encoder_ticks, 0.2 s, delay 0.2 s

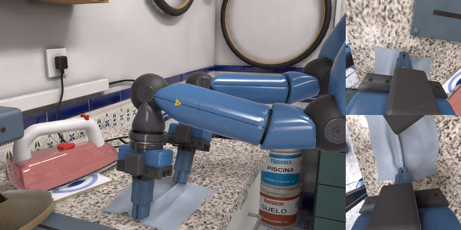R joints -35 28 66 22 -77 -54, 512 188 880, 3 47 -88, 100 -5 0, 2. L joints 12 15 89 -10 -101 73, 521 352 877, 2 19 -98, 100 -5 1, 2. Torso joints 731. Camera 205 874 1208, 42 -88 -23, -91 -42 -1
1650,2362,2804,2303,1176,1435,2,2187,2221,3059,1929,902,2873,2,731

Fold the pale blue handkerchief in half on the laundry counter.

1640,2342,2971,2258,1077,1477,0,2189,2218,3199,1940,818,2860,0,731
